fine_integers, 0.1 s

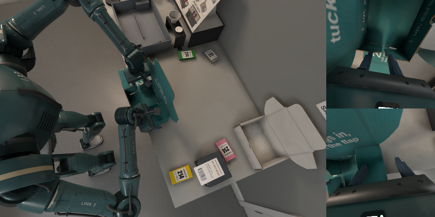R 477 -115 909, 54 2 -84, 4 -100 0, 79. L 473 94 881, 4 2 -100, -100 -6 -4, 43. Base. Camera 378 -329 1682, 18 30 -94, 93 -36 7
47737,-11515,90920,-30081,-613,-8810,7884,47266,9438,88089,-22498,21273,-273,4285,0,0,0

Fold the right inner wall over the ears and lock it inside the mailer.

48444,-10665,88613,-30120,-564,-8712,7802,47406,9653,86790,-22554,21308,-99,4475,6,-2,0
